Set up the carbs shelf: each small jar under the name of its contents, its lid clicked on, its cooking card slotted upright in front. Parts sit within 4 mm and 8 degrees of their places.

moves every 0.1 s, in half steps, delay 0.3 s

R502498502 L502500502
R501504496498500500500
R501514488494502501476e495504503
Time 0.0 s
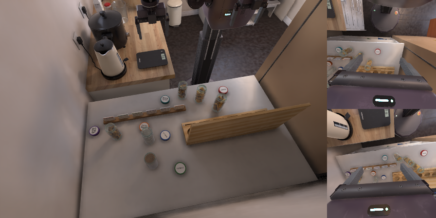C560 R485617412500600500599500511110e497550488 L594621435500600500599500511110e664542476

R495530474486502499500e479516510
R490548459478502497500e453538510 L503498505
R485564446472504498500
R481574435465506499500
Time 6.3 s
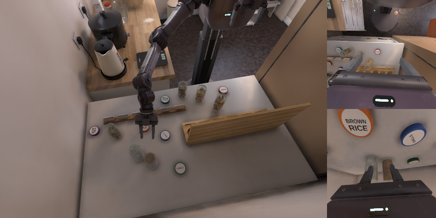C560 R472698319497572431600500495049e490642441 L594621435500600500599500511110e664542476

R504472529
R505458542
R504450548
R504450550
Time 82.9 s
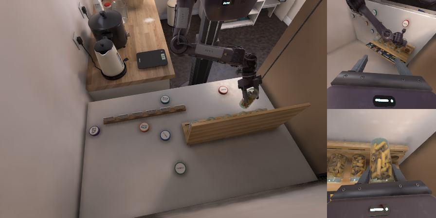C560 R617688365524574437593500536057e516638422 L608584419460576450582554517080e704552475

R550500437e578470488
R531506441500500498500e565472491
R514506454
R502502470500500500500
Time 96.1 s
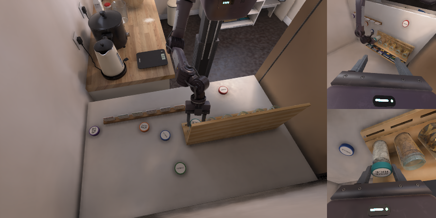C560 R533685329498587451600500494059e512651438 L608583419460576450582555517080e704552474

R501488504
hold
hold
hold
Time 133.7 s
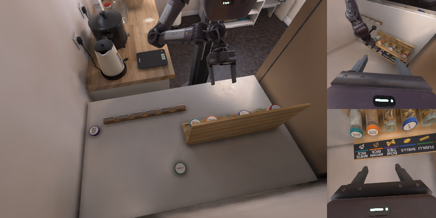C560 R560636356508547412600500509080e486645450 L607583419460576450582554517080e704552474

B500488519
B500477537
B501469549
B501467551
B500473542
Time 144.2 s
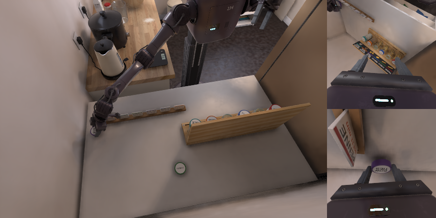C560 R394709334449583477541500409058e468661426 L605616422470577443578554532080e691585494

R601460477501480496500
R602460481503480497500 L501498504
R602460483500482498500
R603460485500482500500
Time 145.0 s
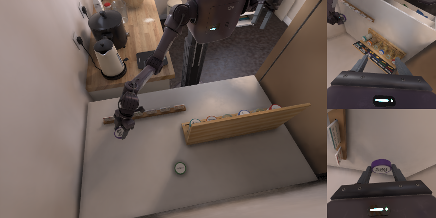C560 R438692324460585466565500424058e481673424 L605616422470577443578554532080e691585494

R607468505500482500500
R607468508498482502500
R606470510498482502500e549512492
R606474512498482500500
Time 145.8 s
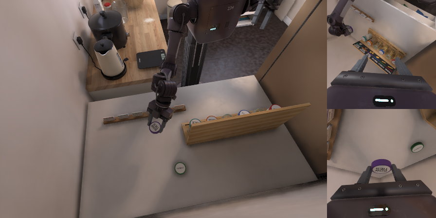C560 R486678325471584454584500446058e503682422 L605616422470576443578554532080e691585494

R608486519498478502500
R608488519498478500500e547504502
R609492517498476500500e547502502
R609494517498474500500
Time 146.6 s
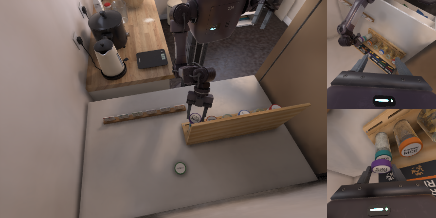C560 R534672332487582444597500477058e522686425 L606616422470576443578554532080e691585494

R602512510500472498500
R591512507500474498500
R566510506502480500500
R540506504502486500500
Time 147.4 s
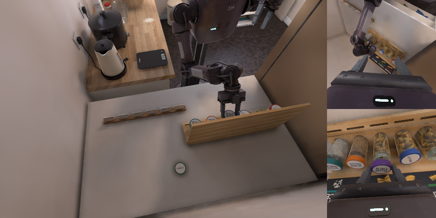C560 R575676336508582444599501514058e534684425 L606616422469576443578554532080e691585494

hold
hold
R496500501
R494500501
R494500501
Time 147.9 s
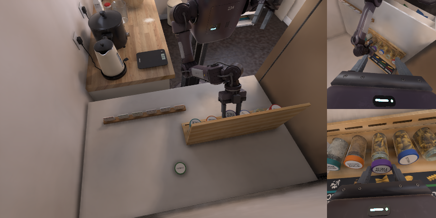C560 R576676336508582444599500515058e534684425 L606616422469576443578554532080e691585494

hold
R498498502
hold
R498500502
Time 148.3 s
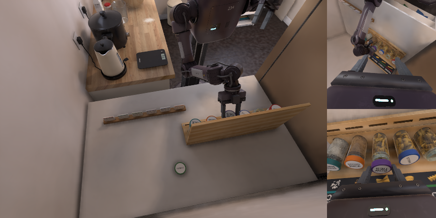C560 R575676336508582444599500515058e534684425 L606616422469576443578554532080e691585494

R498506500
R498514500
R498520500
R498520500
R498518502
R497518503
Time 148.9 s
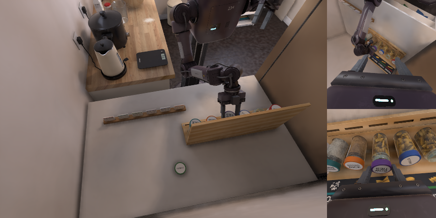C560 R575678336508582444599500515058e533685426 L606616422469576443578554532080e691585494

R497520503
R497526505
R496536507
R495542505
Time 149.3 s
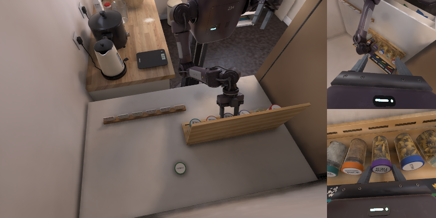C560 R575682336508582443599500515058e530686427 L606616422469576443578554532080e691585494

R495540503
R496528501508498502500
R496506499
R497490497
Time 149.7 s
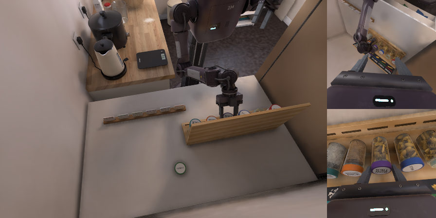C560 R575683336509580441599499514059e526687427 L606616422469576443578555531080e691585494

R496488499
hold
hold
hold
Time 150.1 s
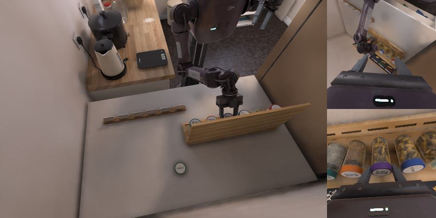C560 R575684336509582444599500515058e529687427 L606616422469576443578554532080e691585494

hold
hold
R498496500500500500518
hold
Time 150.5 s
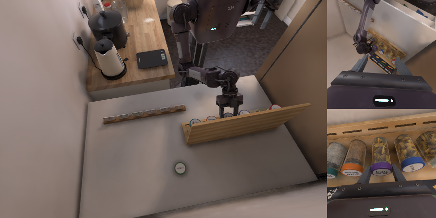C560 R575683336509582444599500515058e530686427 L606616422470576443578554531080e691585494

R499496504
hold
hold
hold
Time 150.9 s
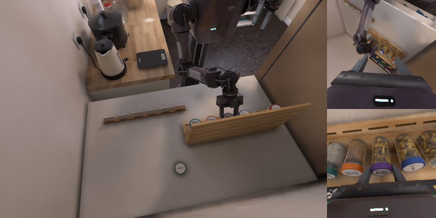C560 R575683336509582444599500515063e530686427 L606616422469576443578554532080e691585494

hold
hold
hold
R496492507
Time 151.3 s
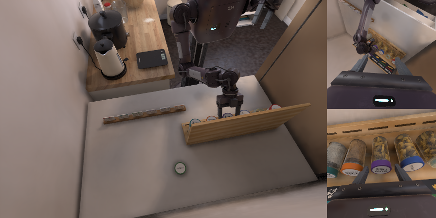C560 R575683336509582444599500515076e530686427 L606616422469576443578554532080e691585494

R496480511498500500500e515498499
R489462514494500499500
R481444514490502500506
R468428507484502499500
R456416497478500497500
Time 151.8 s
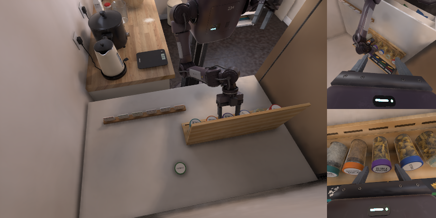C560 R575681337509582443599500515076e531686427 L606616422469576443578554532080e691585494

R443414482476500497500
R435418468477500495500
R429426460478500495500
R424434455480498498500
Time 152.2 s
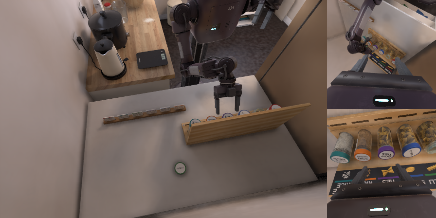C560 R568666338510574434599500515082e532686427 L606616422469576443578555531080e691585494

R421446448484496499500
R420456444488496499500
R419466440492496498500
R416478435494496499500
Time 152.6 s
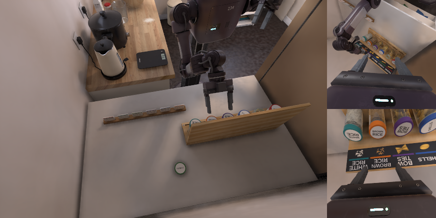C560 R553649329512562423599500516082e532683423 L606616422469576443578554532080e691585494

R418494435498496500500
R420508436500494500500e458462458
R424524437503494503500e444466464
R427538439506494501500e438474473
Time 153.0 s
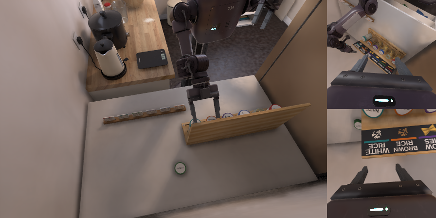C560 R535642315516557419598500520082e533676414 L606616422469576443578554532080e691585494

R434556443510494502500e437480480
R445570449511494504500e435482486
R457586460513494505500
R467596471513494505500
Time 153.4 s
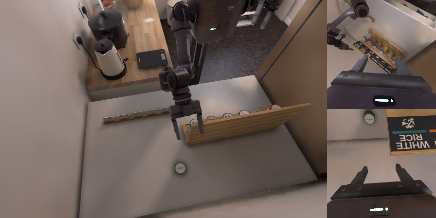C560 R521646301519559421597500524082e524668406 L606616422470576443578554531080e691585494

R480604479515494505500
R490608488515496505500
R499610496515496505500
R505608503513496505500
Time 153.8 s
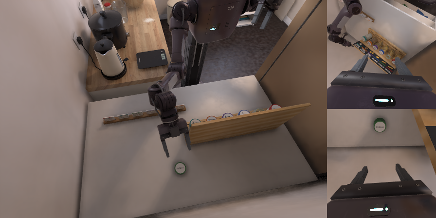C560 R509665289522567429595500530082e512665404 L605616422470576443578554532080e691585494

R509596508511496504500
R510584510511498504500
R508558510507500504500
R509534508503500503500
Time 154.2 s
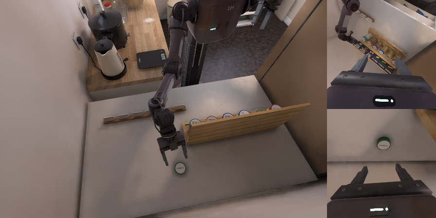C560 R508690287522575438594499533082e507666406 L605616422470576443578554532080e691585494

R505516505
hold
hold
hold
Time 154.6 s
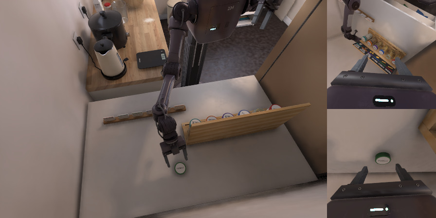C560 R510704288521579443594500534082e506667407 L605616422470576443578554532080e691585494

hold
R501496504
R503494505
hold
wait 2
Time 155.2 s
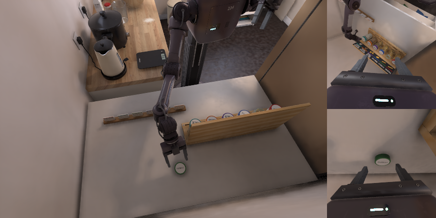C560 R510705288521580443594500534082e506667407 L606616422470576443578554532080e691585494

R505510497
R510524490500498500500
R512536480
R514540474500500500492
R510530480
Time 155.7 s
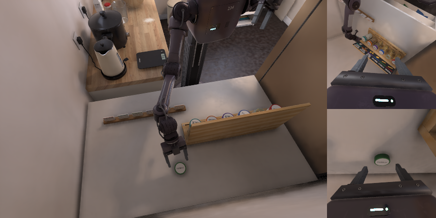C560 R511705288521580443594500534082e506667407 L605616422470576443578554532080e691585494

R506516491
R502504498
hold
hold
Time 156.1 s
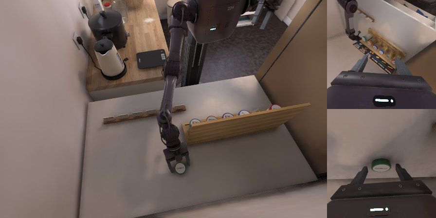C560 R513714283521580444594500535077e507660402 L606616421470576443578554532080e691585494

R501498504500500500474
hold
R501496504
hold
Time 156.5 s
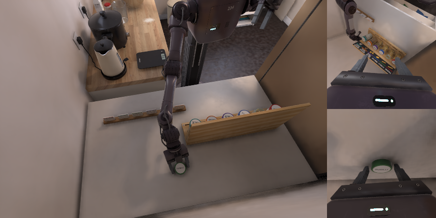C560 R513715282521580444594500535074e507659401 L605616422470576443578554531080e691585494

hold
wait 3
R503498507
hold
hold
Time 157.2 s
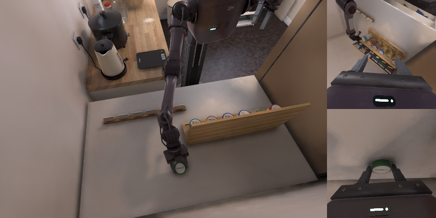C560 R513715282521580444594500535058e507659401 L606616422470576443578554532080e691585494

hold
R499488504
R500476502
R500458498498502500500
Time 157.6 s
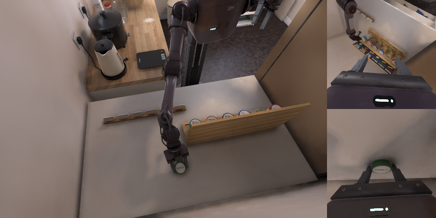C560 R514715282521580444594500535058e507660402 L606616422470576443578554532080e691585494

R502438492
R504416489498502500500
R507400487496502499500
R512394492495502497500
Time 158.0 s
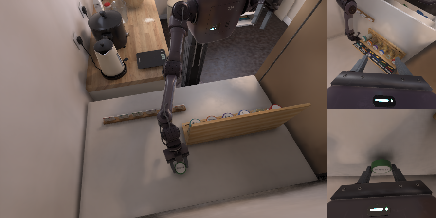C560 R514709281521579443594500534058e507660402 L605616422470576443578554532080e691585494

R516392499493502496500
R523394509492504498500
R529396516492504498500
R537402526491504496500
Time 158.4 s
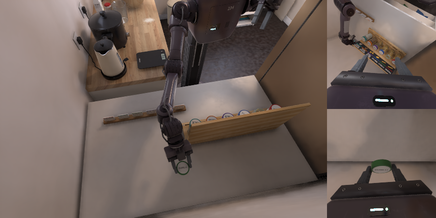C560 R515687278521577440594500533058e508655399 L606616422470576443578554532080e691585494

R545406536491504496500
R551416548490504498500
R556426555490506498500
R563436560493504496500
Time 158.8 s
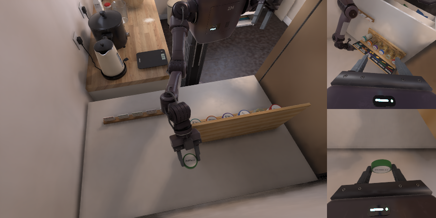C560 R522664282521572434596500530058e513657400 L606616422470576443578554532080e691585494

R568444566493504496500
R569456570492504498500
R572464573494504499500
R576472574494504499500
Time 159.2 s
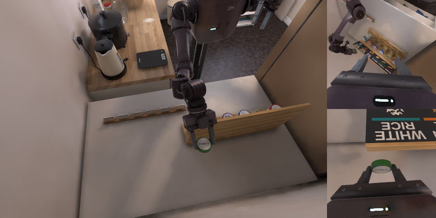C560 R535648295519567429597500526058e523663403 L606616422470576443578554532080e691585494

R578482574494504499500
R579492572496502499500
R579498572498502500500
R583506571500502500500
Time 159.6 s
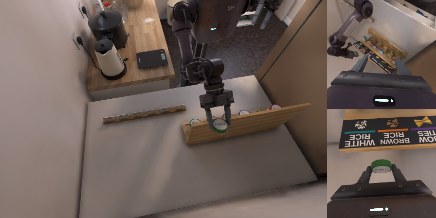C560 R551641311517563424598500522058e532670409 L606616422470576443578554532080e691585494

R583514569500502500500
R583522563502502500500
R584530559504502501500
R584538555506502499500
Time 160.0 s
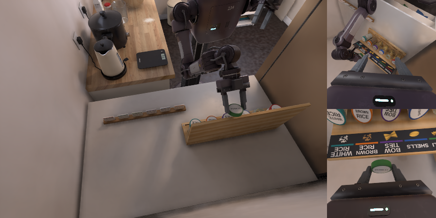C560 R569641327515561423598500520058e532676415 L606616422470576443578554532080e691585494

R582546548508502500500
R582554538512500501500
R582560530514500503500
R578566519516500503500
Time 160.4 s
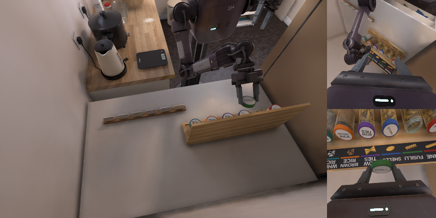C560 R588649340513564424598500517058e530678416 L606616422470576443578554532080e691585494

R574572510518500502500
R563568503516500501500
R549558498514498501500
R532542495512498501500
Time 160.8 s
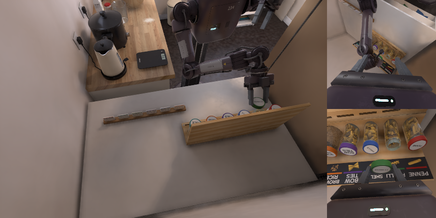C560 R606663345511573432599500517058e534676415 L606616422470576443578554532080e691585494

R517524496508500500500
R506510499
hold
hold
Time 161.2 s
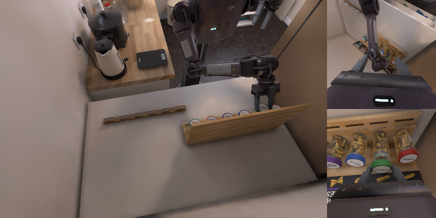C560 R617675344510579440599500517058e541673415 L606616422469576443578554532080e691585494

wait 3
R496500499
R494500499
R494498499
hold
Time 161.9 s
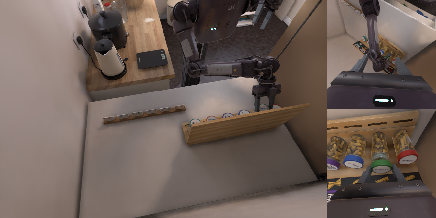C560 R617676344510580441599500517058e542673415 L606616422469576443578554531080e691585494

hold
R498500502
R496506501
R496512499
R498516500
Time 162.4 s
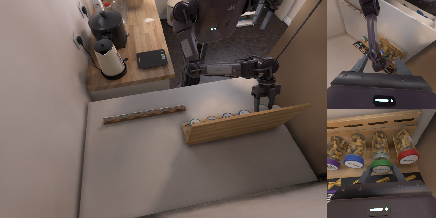C560 R617676343510580441599500517058e542673415 L606616422469576443578554532080e691585494

R498520500
R498520500500498500500
R496518501
R495518503
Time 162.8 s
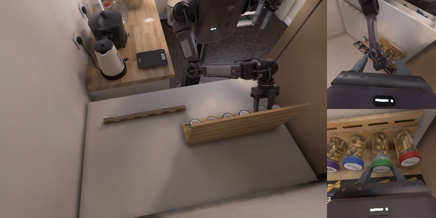C560 R617679343510580441599500517058e541674415 L606616422469576443578555532080e691585494

R495522505
R495534505
R493542505
R493544503
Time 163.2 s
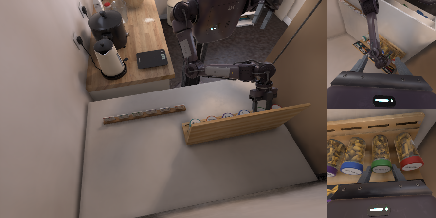C560 R617682343511579440598500517058e539674416 L606616422469576443578555531080e691585494

R494542501
R496520499
R497500497
R496494499
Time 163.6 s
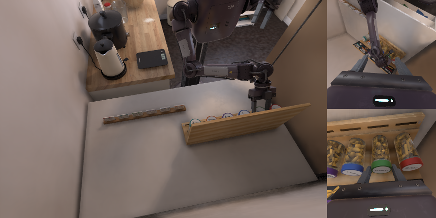C560 R617683343512578438598498517059e537675415 L606616422470576443578554531080e691585494

hold
hold
hold
hold
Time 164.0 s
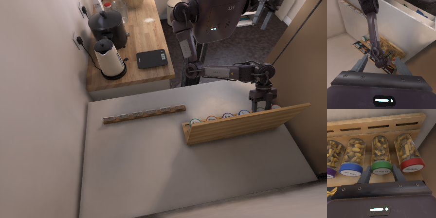C560 R617684342511580441598500518058e539675416 L606616421469576443578555532080e691585494

R500494502500500500518
hold
hold
hold
